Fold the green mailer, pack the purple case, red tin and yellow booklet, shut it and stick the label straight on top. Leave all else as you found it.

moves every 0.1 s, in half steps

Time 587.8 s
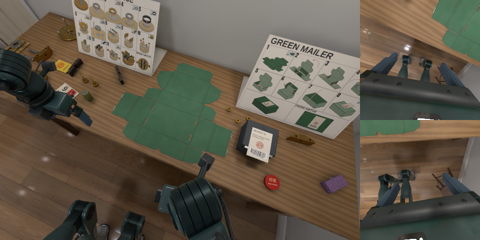C564 R508622246500600499598500479110e533569176 L420621305500600500598500478110e348581287

hold
hold
R503502500501502501500
R506504500503504503500
R508506500503508506500
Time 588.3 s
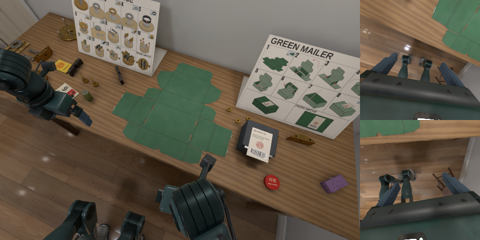C564 R508622246499600500598501478110e534571175 L420621305500600500598500478110e348581287

R511506500503510506500e505518490
R511510500502512509500e505522487
R510514502505512512500e506532486
R508518506505514514500e509542492
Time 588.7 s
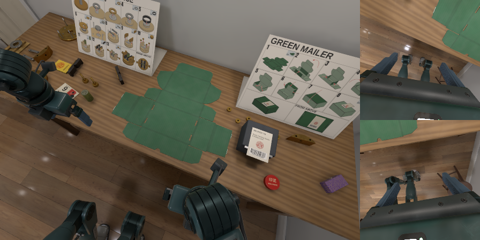C564 R510625247492600504595508469110e535577173 L420621305500600500598500478110e348581287

R507522510505514514500e512554495
R502526514504512516500e511556500
R495528518502510517500e511558506
R488530522502508517500e511560517
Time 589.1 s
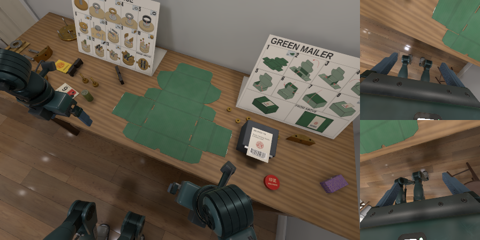C564 R511629249482598508590520461110e538589173 L420621305500600500598500478110e348581287

R480530529502506517500e506564524
R473528536501504516500e506558536 Le499500499
R464528541499500514500e504554548
R454524551501496513500e502548558
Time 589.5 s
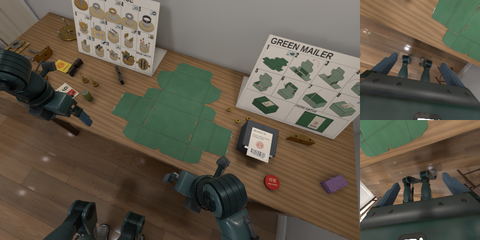C564 R505637257469595509585532459110e539602181 L420621305500600500598500478110e348581287

R450520549500494508500e497536568
R449512548498492504500e496526566
R444510549499490501500e493514572
R444506546497490497500e489506576
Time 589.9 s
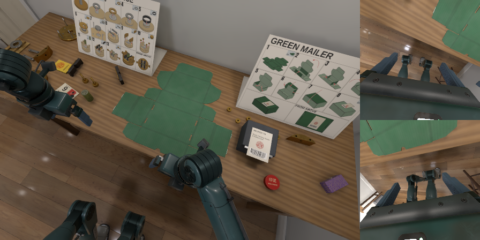C564 R493640268464593506586535464110e538608197 L420621305500600500598500478110e348581287

R447500543499488493500e486494576
R450498541499488490500e484482572
R455496536499490487500e483480564
R462494532501490486500e482476557
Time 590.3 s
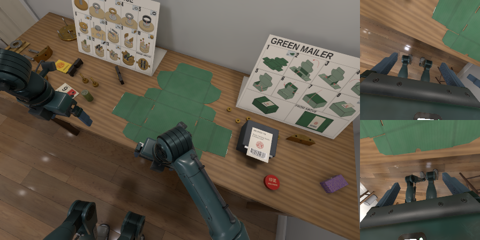C564 R482640278471596502592528471110e534605213 L420621305500600500598500478110e348581287

R469492529502490485500e479470554
R474492524501492483500e480468549
R478492520502494485500e483468538
R485492516502496487500e486470529
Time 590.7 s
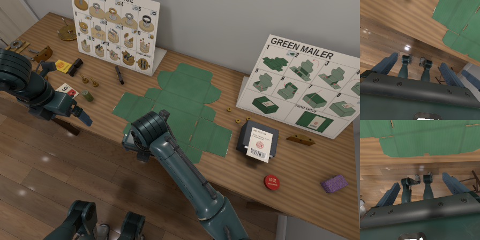C564 R476638283483599501596516477110e530598224 L420621305500600500598500478110e348580287

R491492514502498487500e486474524 Le500502500
R494494511502498490500e488482519
R494496508502498493500e491488514
Re495492507
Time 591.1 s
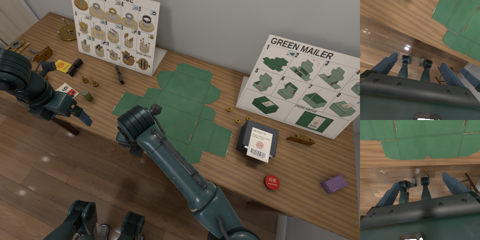C564 R475637286491600502597509479110e528594228 L420621305500600500598500478110e348581288

hold
hold
hold
hold
B501499500
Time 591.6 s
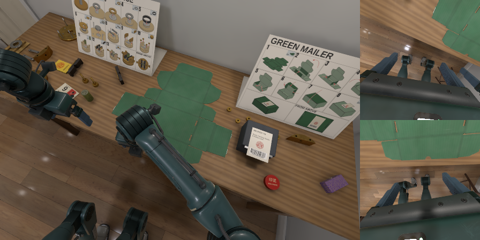C564 R474637286491600502597509479110e528594228 L420621305500600500598500478110e348580288

B505496497
B512490493
B520483489
B528477486
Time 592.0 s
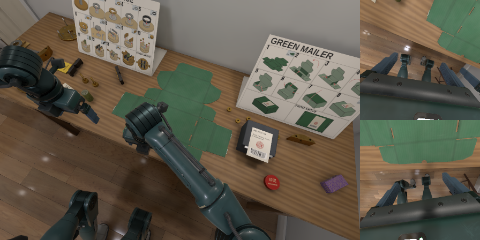C564 R481637288492600502597509477110e533594230 L427621308500600500597500476110e355580292

B534472483
B537469481
B540467479
B542465478
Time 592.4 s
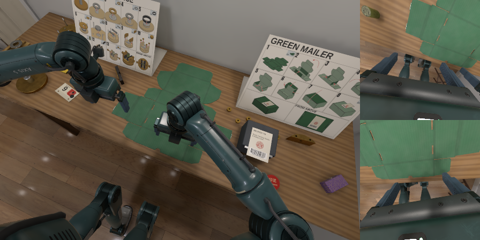C564 R504637296492600503595509472110e552594235 L450621319500600500596500471110e378580308

B542465478
B539467479
B536470481
B532473483
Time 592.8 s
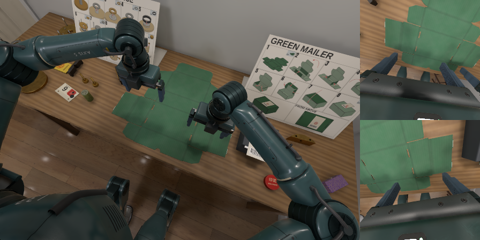C564 R529637304492600503593509465110e574594239 L478621330500600500594500465110e404580323

B527478486
B520483490
B513490493
B505496497
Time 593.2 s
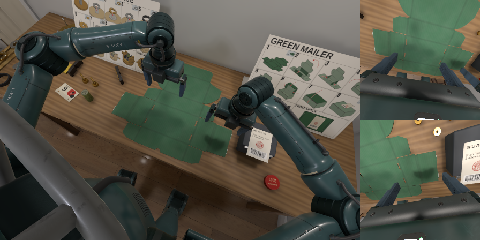C564 R543637307492600503592509462110e585594241 L492621335500600500592500462110e419580331

hold
hold
hold
hold
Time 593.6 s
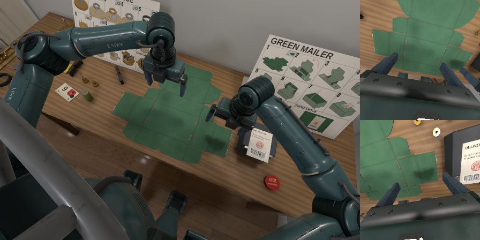C564 R543637307492600503592509462110e585594241 L492621335500600500592500461110e419580331

hold
hold
R496516531500500500460 L481528523499500499460
R492532565500500500460 L461556547499500496460
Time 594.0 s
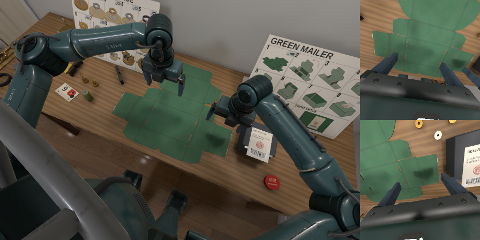C564 R543639311492600504592509462099e584594243 L490625338501600499592499461104e417582331

R488540579500500500460 L452568558497500494460
R490538575500500500465 L454564553497500494460
R490536572 L456562552499500496500
R492534568 L454564553499500496500
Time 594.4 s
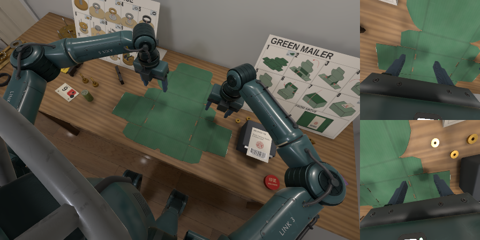C564 R540648328492600503592509462063e577598256 L480639351505600498592495461068e406590333

R496522542 L453564555499500496500
L458558549499498496500
L473536530
L493512510500500497500
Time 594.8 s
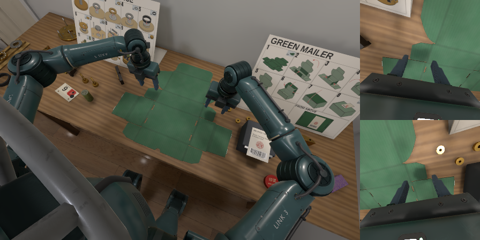C564 R540649331492600503592509462060e574599260 L472649359508600497592492462059e399597333

R500500500
hold
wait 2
R499524501 L497540500
R497548503 L496578498
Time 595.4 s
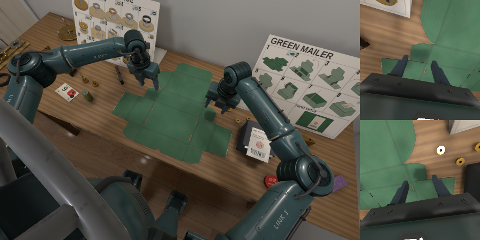C564 R540651331492600504592509462060e574600260 L473652359509600497592491462059e398598333

R496560504500498500500e496520504 L496574498
R496556504 L499544501
R496548501 L500520500
R499538501 L500514500
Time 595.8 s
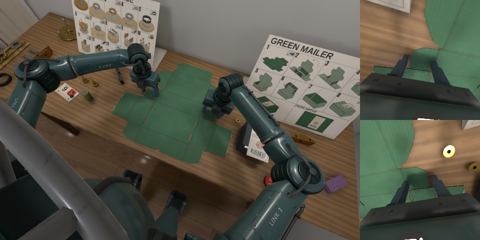C564 R539663332492600504592509463060e573605261 L472662359508600497592491462059e398603332

R501522501
hold
hold
R494510503 L506508497
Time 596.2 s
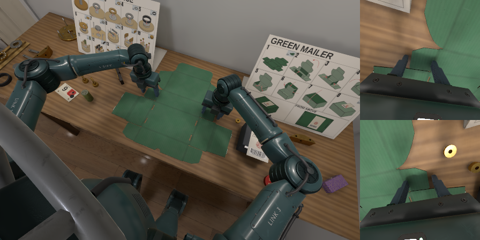C564 R539664332493600503593508463060e572605261 L472662359508600498592492462059e399603332

R486504505500500503500 L510504496
R481504506 L514504495
R481504506 L516504494
L513506496
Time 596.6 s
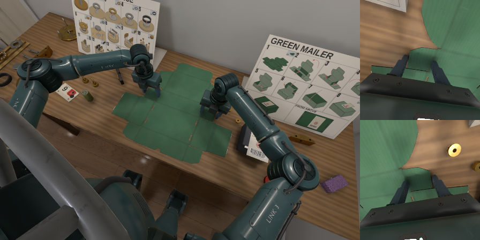C564 R537664333494600503593507463061e571605263 L474662358507600497592493462060e400603333

R491504502
R493498501 L506498497
R493490501 L506490497
R493480501 L507482496
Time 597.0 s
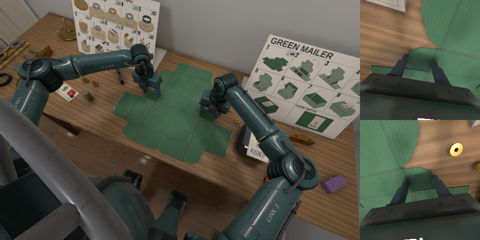C564 R537663333493600502593507463061e571605263 L474662358507600497592492462061e400603333

R491474502 L510476496
R490476504 L510476496
R488478505 L512476495
R486478505 L514476495
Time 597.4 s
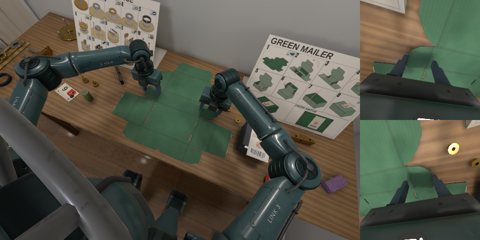C564 R536658333493600503592507463061e571603263 L475657358507600497592492462061e400601333

R484478506 L516478494
R481478506 L517480492
R486484505 L513484493499500499500
R512494495 L490494504
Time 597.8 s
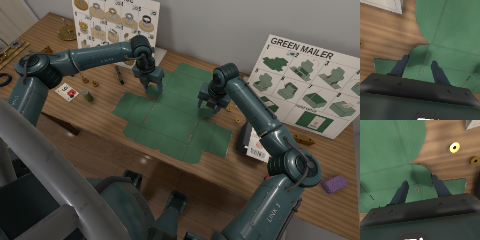C564 R534654334493600503592507463061e570601265 L477653357507600497592492462060e402599333

R536508486e524496473 L464510514
R536532486 L466532513
R516548494 L483548505
R503542500503500506500 L499542501497500494500
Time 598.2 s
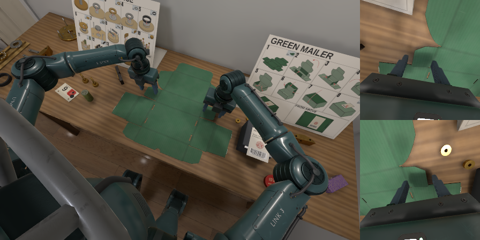C564 R540660331492600503592509463060e573603260 L471659359508600497592491462059e397602332

R494522503505500512500 L504522499496500490500
R486506505505500514500 L514504495495500486500
R480496508506500516500 L522496491494500484500e493502498
R480488508508500517500 L517488492492500483500
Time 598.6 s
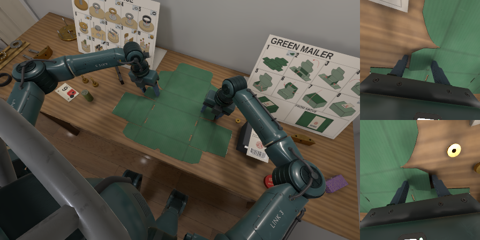C564 R538663332484598506591518463060e574606259 L473661359516598493591482463060e395604332

R486476505506500519500 L514478495494500481500
R484460506509500522500 L519462494492500477500
R477452510512500527484 L526452490490500471485
R473456512512500530500 L527456488487500468500
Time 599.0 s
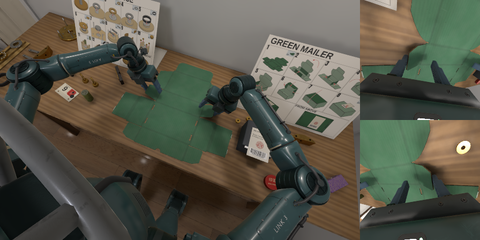C564 R534656334469594513587534465060e577607255 L477655357531594488587466464060e391604331

R471464510512500530477 L529466490487500471472
R467478511509500524500 L533478489491500478500
R464492514506500516488 L537490484495500486465
R458506517 L542508483498500491500
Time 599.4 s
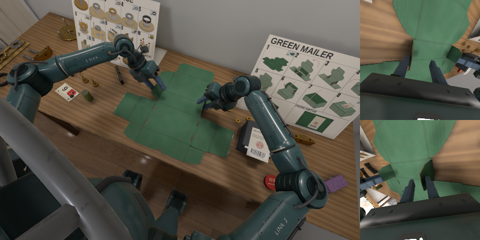C564 R526650337450584520578554468025e577610254 L484648354549585480578447468047e391607331

R457518518 L543520482
R460530515 L540530485
R468536513e484510518 L533536486
R477538510 L523538490
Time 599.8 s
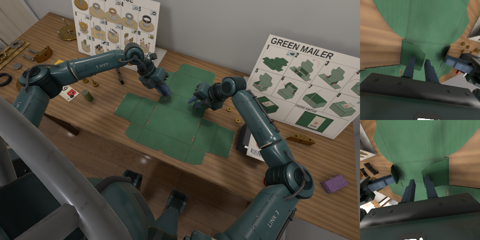C564 R518655340450584520578554468025e573612259 L493654350550584480578446468025e397610331

R484534506 L514536495
R491526502 L507526499
R500510500 L500508500
R513482493496498493500 L486480505502500509500
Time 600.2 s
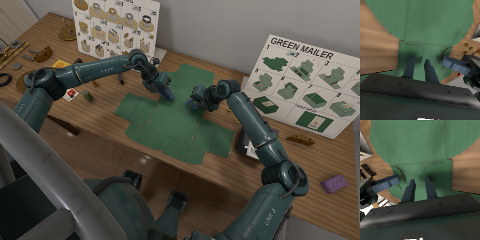C564 R516659341450584521578554469025e571614260 L495658350551584480578446468024e398612331

R532448487492498483510 L468446513506500519511
R549428479490500474500 L451426521510500526500
R559432475487500468521 L441430525513500532520
R565450476487500466500e506438503 L435448527513500534500
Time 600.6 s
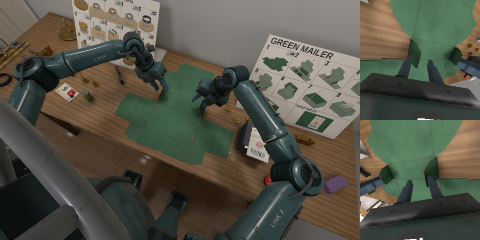C564 R525646337466593514587537466043e573603261 L485645354534593487586464465044e397601332

R559466470487500468516 L436466519511500533516e494452503
R529480446491500478500 L443480482509500522500e472468496
R496492422495500488500 L450492440505500512500e451486491
R481502412496500493500 L455500422501500507500e445498488
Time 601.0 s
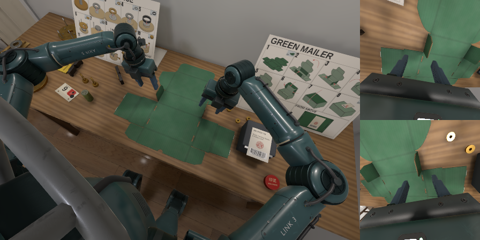C564 R532642325482598507591519464059e577596256 L472640350517598494591481463060e391594332

R479504413497500494500 L456502420500500506500e450498487
R478508411497500494500 L458508419500500506500e451498485
R475512411497500494500 L458512419503500506500
R474518413496500496500 L461518419503500506500
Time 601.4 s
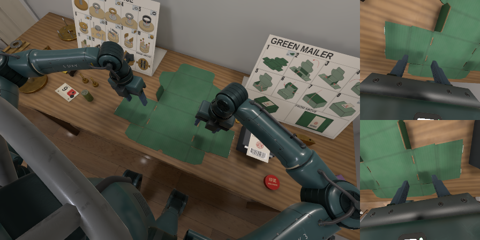C564 R528643308487599506592514463059e583596246 L464642335514599495592485463060e380594329

R474526415496500496500 L462524421500500506500
R473536421496500496500 L463534422500502506500
R476538430496500496500 L469538431500502506500
R485526457 L482526457
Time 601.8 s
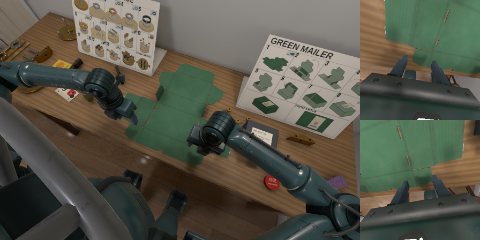C564 R521650288491600504592510463059e585599240 L454649316509600497592491462060e375596326

R495510486499500499500
L500502500
hold
R501504501 L501506499501500501500
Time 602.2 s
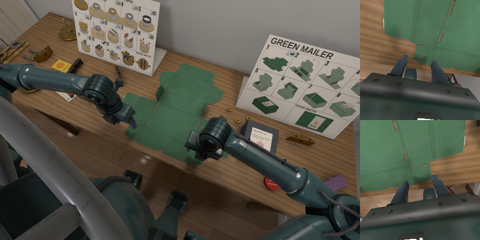C564 R521651287492600503592509463059e585599240 L453650314508600496592491462060e374597326

R507538499 L510538496
R516570496 L516570494500502500500e520528506
R511564498500498500500 L513564496e515522505
R501542499 L506540497
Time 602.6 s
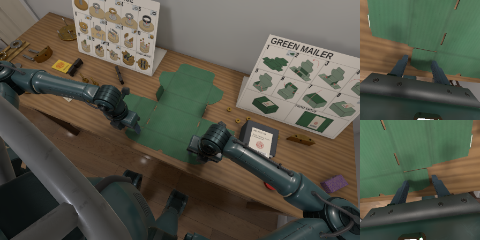C564 R523662286492600503593509463059e586604237 L456661313508600497592492462060e378601327

R497520500 L501520499
R499512501
hold
hold
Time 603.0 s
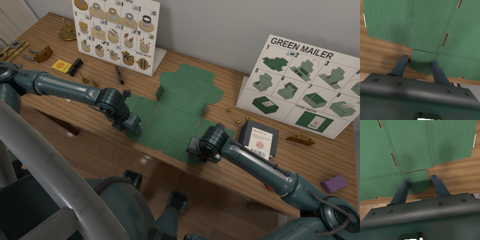C564 R523664286493600503593507464059e586605238 L456663313507600498592492461060e378602328

R494506503 L506506497
R489502502501502504500 L510504493497498497500
R484502504 L513504493
R484504504 L514504492
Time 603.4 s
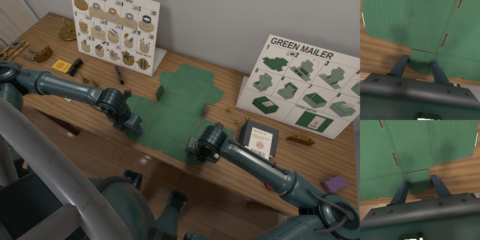C564 R522663286493600503593507463060e585605240 L457663313506600497592493462062e380602328

R489504502 L513506493
R491504502
R490498504 L503498497
R487490504 L499490499
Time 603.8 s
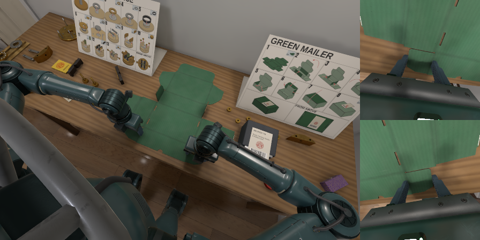C564 R521663287494600503593507463061e585605241 L458663312506600497592493462061e380602328

R484480506e495488510 L496480501
R481476506e494486514 L497476500
R480476508e492490518 L500478500
R478478509e494488520 L500478500
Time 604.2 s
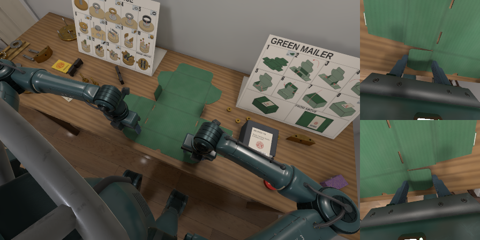C564 R518659287493600503592507463061e584603243 L456659313507600497592492462061e378600328

R477478510e492488521 L503476500
R476478509e489496521 L506478497
R476478509e492492518 L510480496
R483484505e492496512 L510484496
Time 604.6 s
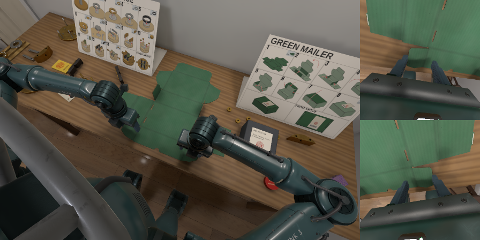C564 R514654289493600503593508463059e582601248 L457654313508600497592492462060e378598328

R514496495e508502482 L484494506
R540508485e522504453 L458506517
R536532486e519508458 L464532514
R517550492e508520476 L481550506
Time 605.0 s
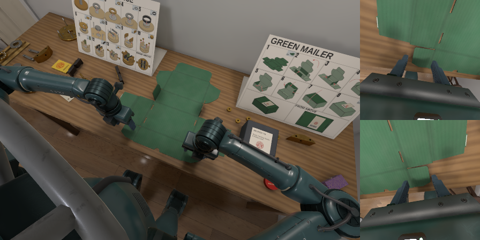C564 R519657287492600503592509463059e585602241 L451656315509600497592491462060e372599325

R503540500501500504500e505524485 L496542501499500496500
R494520503504500510500e506510483 L507520499498500489500
R486506505505500514500e505510485 L516506494495500486500
R478494509506500516500e505506487 L522496491494500484500
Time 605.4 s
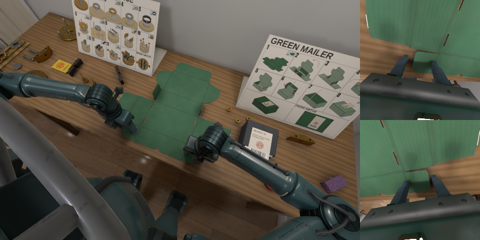C564 R518663287485599506592516463059e586605238 L452662315515599494591484463060e369602323

R483486508508500517500 L517488492492500483500
R487476507508500517500 L516478494491500481500
R481462506510500523500 L519462494491500476500
R474454510512500530484 L526452490490500471483
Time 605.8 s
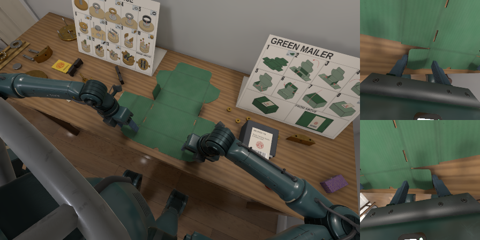C564 R516659289474596511589528464061e587605233 L455658314526596489589472464062e364602320

R471458510512500530500 L530456488488500470500
R471464510510500529476 L530464488488500470477
R467476511509498524500 L533478486491500476500
R463490516506498516487 L537490484494500484488
